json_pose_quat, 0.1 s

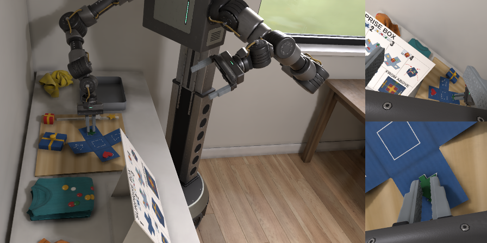R 480 -108 38, 16 26 -95, 84 -54 -1, 13. L 436 413 505, 81 -40 -42, -29 -91 31, 110. Base. Camera 1304 975 1040, -68 -48 -56, -65 75 14
{"right": {"position": [0.480, -0.108, 0.038], "rotation": [0.077, -0.867, -0.474, -0.135], "gripper": 0.013}, "left": {"position": [0.436, 0.413, 0.505], "rotation": [0.211, 0.842, -0.046, 0.494], "gripper": 0.110}, "base": [0.000, 0.000, 0.000]}

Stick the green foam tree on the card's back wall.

{"right": {"position": [0.480, -0.108, 0.033], "rotation": [0.077, -0.867, -0.473, -0.136]}}
